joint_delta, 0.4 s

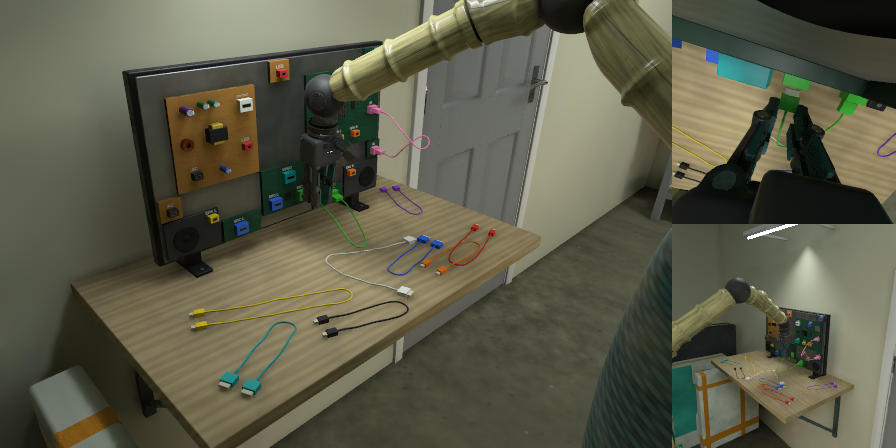R joints 129 5 28 76 -32 -55 26, 906 -45 116, 11 1 -99, 10 -99 1, 22. Torso joints 551. Camera 14 575 589, 71 -54 -45, -60 -80 1

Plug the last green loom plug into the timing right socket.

R491497501483502493494478
